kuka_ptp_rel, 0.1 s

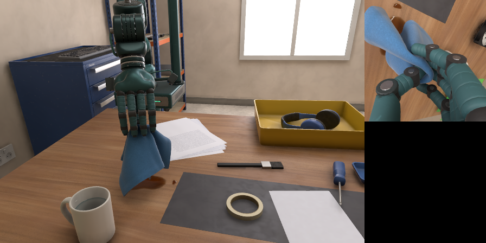R joints -23 58 45 -1 53 -2, 817 336 171, 37 16 -92, 83 39 40, 0, tips 0 -7 143, 35 -10 141, 12 8 148, -12 9 148, -35 -9 142. Camera 1375 607 436, -89 -25 -38, -26 97 -4

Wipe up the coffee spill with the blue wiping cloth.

PTP_REL {A1 0.11, A2 0.52, A3 1.73, A4 -0.43, A5 -2.19, A6 0.42}
